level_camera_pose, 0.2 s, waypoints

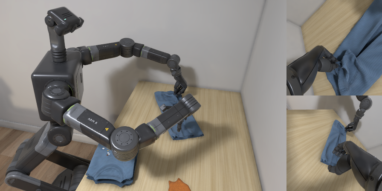R 164 690 815, 0 100 1, -2 -1 100, 47, tips 15 16 124, 21 78 125, 4 78 125, -12 78 121, -28 80 109. L 209 744 1186, -33 94 5, -93 -34 14, 0, tips 15 -39 125, 22 -53 126, 5 -50 125, -13 -47 121, -27 -48 110. Base. Camera 791, 0 54 84, 100 1 0
R541672454500600501498499600047t500500500i500500500m500500500r500500500l500500500 L552686547467594505407466514000t500500500i500500500m500500500r500500500l500500500 B500500500

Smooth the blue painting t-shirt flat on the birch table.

L552688549462592506409461514000t505459477i497524489m500510494l500499500 B501500500
